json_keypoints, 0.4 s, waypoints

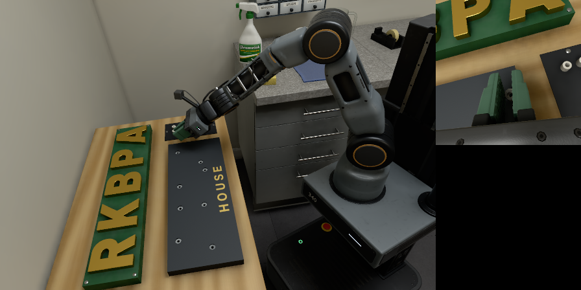R 469 -379 927, 73 -36 -58, -44 -90 1, 13. Base. Camera 654 380 1523, -29 -70 -65, -89 45 -9
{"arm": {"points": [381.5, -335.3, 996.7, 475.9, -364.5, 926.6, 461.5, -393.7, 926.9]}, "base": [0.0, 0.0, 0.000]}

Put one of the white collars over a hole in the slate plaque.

{"arm": {"points": [384.4, -327.0, 987.7, 476.6, -358.8, 917.2, 468.3, -377.0, 917.3]}, "base": [0.0, 0.0, 0.001]}
